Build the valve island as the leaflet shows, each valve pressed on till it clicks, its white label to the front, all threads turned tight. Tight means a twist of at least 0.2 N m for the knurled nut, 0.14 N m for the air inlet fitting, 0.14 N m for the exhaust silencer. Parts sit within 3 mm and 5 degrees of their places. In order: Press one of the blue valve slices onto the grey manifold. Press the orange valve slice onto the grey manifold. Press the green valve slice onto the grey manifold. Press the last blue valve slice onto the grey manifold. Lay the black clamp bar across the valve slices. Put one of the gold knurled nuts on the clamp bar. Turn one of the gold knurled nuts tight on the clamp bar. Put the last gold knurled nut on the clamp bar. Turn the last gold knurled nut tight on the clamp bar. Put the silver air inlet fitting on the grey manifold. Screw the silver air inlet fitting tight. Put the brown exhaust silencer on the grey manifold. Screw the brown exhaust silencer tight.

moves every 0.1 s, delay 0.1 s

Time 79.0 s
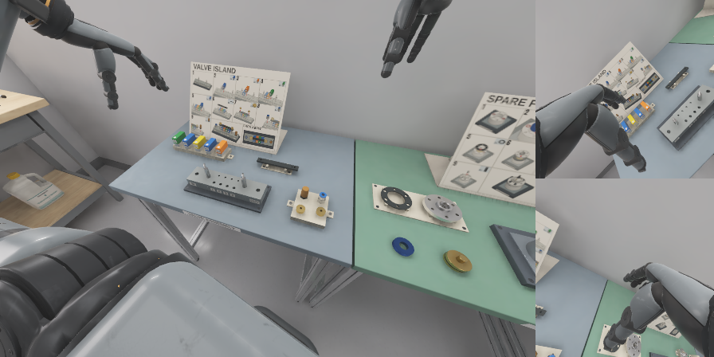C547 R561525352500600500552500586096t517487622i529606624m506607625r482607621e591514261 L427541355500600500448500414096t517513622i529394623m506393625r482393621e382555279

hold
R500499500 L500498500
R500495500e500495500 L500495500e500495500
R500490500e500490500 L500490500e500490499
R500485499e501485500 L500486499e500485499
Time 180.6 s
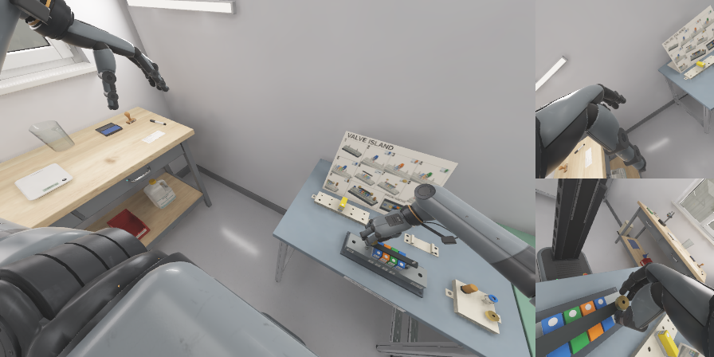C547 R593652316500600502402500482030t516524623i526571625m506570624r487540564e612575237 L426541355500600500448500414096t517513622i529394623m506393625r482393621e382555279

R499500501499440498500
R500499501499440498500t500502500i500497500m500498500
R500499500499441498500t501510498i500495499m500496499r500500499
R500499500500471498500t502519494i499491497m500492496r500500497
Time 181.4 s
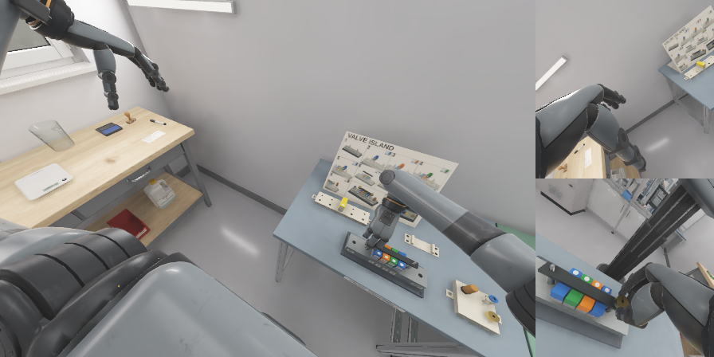C547 R593652316501600502429502430017t516531623i525566625m506562623r487540563e601574255 L426541355500600500448500415096t517513622i529394623m506393625r482393621e382555279

R501499498500560501500t503517495i499490497m500496499r500500497
R501499498500560501500t504515496i499491498r500500497
R500499498500561501500t503513497i499493498m500497499e525496444
R500499498500557501500t501506498i500497499m500499499r500500499
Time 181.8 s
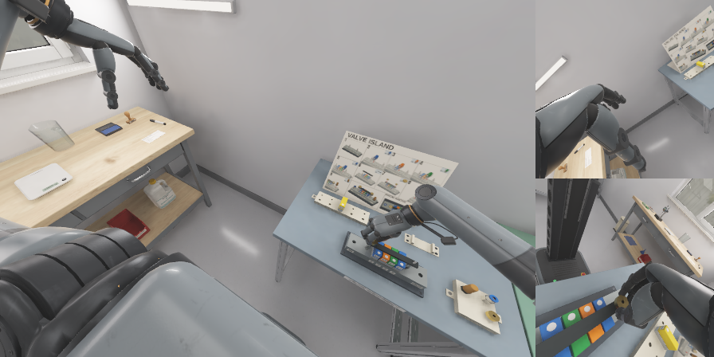C547 R594651316501600501401501510018t516530623i525566625m506562623r487540559e613575236 L426541355500600500448500415096t517513622i529394623m506393625r482393621e382555279

R500500497501551501500t499500500i500499500m500499500r500500502
R499500498501541501500t500499500i500501500m500501500
R499499499501509501500t500498500i500501500m500501500
R499500499501475500500t501498500i500502500m500502500
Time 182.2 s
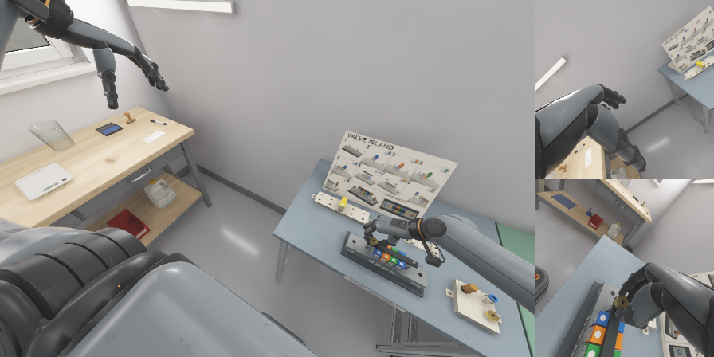C547 R594651316501600500427500568021t515528623i525567625m506565624r487540560e619572219 L427541355500600500448500415096t517513622i529394623m506393625r482393621e382555280

R499501500500455500500t500497500i500503500m500502500e490506535
R499500501500447499500t501495500i500504500m500505500r500500502
R499499502500442499500i500502500m500505500r500500504
R499500501499440499500i500501500r500500505
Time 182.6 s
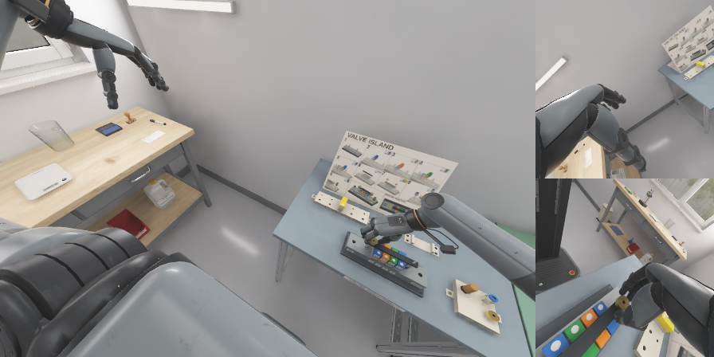C547 R593652316500600502400500509029t516524623i526571625m506569624r487540562e615574231 L426541355500600500448500414096t517513622i529394623m506393625r482393621e382555279

R499500500499440498500t501505501i499494500m500497501r500500504e471497553
R499499500499440498500
R500499501500440498500t501505500i499494499m500496500
R500500500500440498500i500498499m500499499e480494525
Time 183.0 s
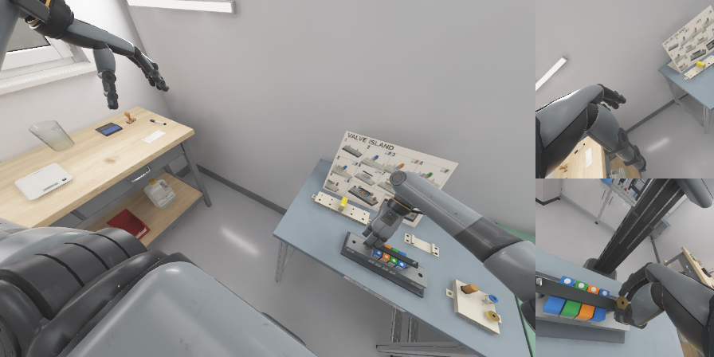C547 R593652316499600502430501428024t517526624i525566625m506567625r487540566e604574252 L426541355500600500448500414096t517513622i529394623m506393625r482393621e382555279

R500500500499463497500t501509498i500496499m500497499r500500499
R501499500499508498500t501515495i499493498m500495498r500500497
R502500500500544499500t502522493i499488497m500491497
R502500499500558500500t502520493r500500497e522504473
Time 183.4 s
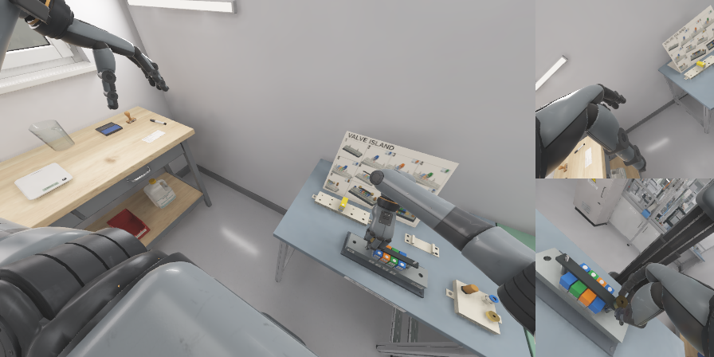C547 R593652316500600501449501414018t516530623i525565624m506563623r487540565e600573257 L427541355500600500448500414096t517513622i529394623m506393625r482393621e383555279

R502499498500560501500i499487496r500500497
R501499498501560501500t504517495i499488497m500496499r500500497
R501499498501560500500t505515496i499491498m500497499r500500497e529500448
R501499498500560501500t505512497i499492498m500498500r500500497
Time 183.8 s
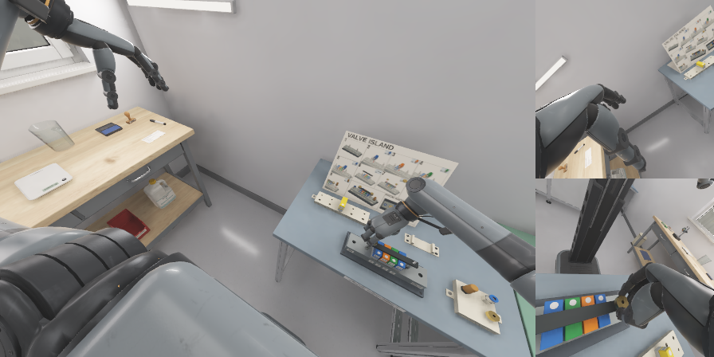C547 R593652316501600501401501484017t515530623i525565625m506562623r487540561e609575243 L426541355500600500448500415096t517513622i529394623m506393625r482393621e382555279

R500500498500558501500t502507499i500495499m500499500r500500499e521492448
R500500497501553501500t499501500i500499500m500499500r500500502
R500500497501546501500t499500500i500501500m500501500
R499500498501516501500t500499499m500501499
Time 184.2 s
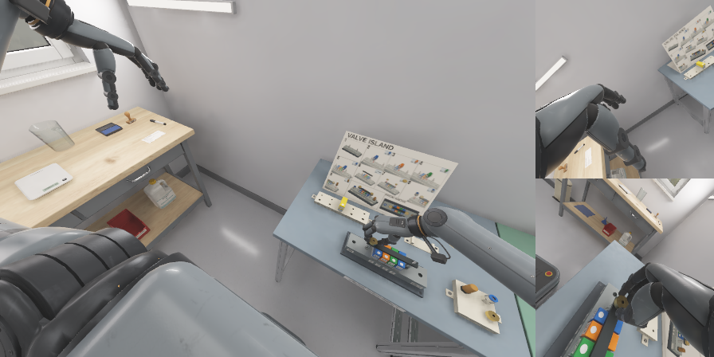C547 R594652316501600500420500561019t514529623i525566625m506563624r487540560e618573223 L426541355500600500448500415096t517513622i529394623m506393625r482393621e382555279

R499500499501480500500t501498499i500501499m500502499
R499501501500458500500t500497499i500502499m500501499
R500500501500447500500t501494500i500505499m500506500r500500502e485507545
R499500501500442499500t501495501m500507501r500500503
